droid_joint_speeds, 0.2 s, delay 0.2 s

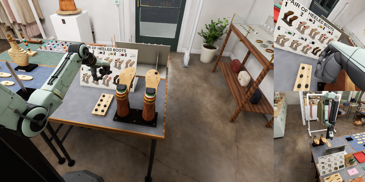R joints -96 10 99 -9 -73 15, 37 567 186, 0 0 -100, 16 99 0, 4, tips 22 38 129, 25 69 131, 8 54 76, -13 52 67. Torso joints 800. Base. Camera 500 -42 714, -27 71 -65, 93 36 1

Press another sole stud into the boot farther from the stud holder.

[0.18, 0.16, 0.14, 0.13, -0.27, -0.22, 1.00, 0.000, 0.000, 0.000, 0.000, 0.000, 0.000, 0.000, 0.000, 0.000, 0.000, 0.000, 0.000, 0.000, 0.000, 0.000, 0.00]
